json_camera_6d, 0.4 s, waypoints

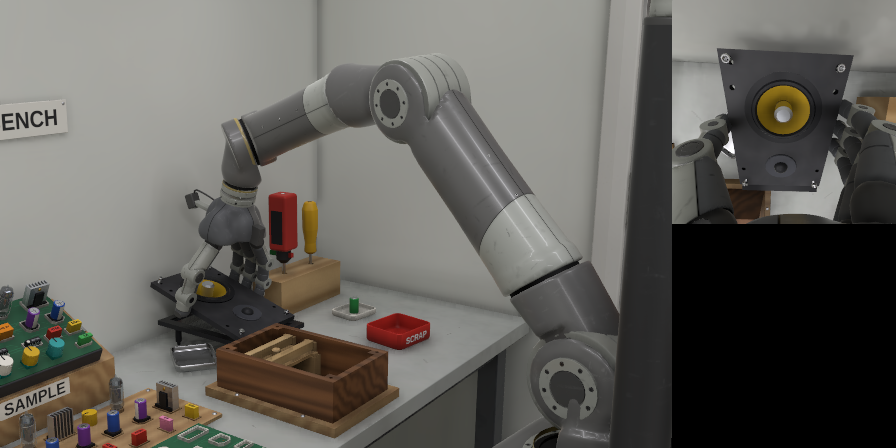R -203 118 1499, -23 90 38, 58 -18 79, 135, tips 0 -82 176, 30 76 178, 0 77 178, -30 77 178. Base. Camera 1341, 1 -97 -23
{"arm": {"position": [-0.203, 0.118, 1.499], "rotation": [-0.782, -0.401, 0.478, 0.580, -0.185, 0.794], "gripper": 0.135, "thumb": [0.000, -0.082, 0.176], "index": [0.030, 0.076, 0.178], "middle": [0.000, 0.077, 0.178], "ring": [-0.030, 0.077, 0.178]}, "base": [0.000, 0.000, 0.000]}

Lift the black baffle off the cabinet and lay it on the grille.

{"arm": {"position": [-0.203, 0.118, 1.498], "rotation": [-0.782, -0.400, 0.478, 0.579, -0.184, 0.794], "gripper": 0.146, "thumb": [0.000, -0.089, 0.176], "index": [0.030, 0.085, 0.178], "middle": [0.000, 0.085, 0.178], "ring": [-0.030, 0.085, 0.178]}, "base": [0.000, 0.000, 0.000]}
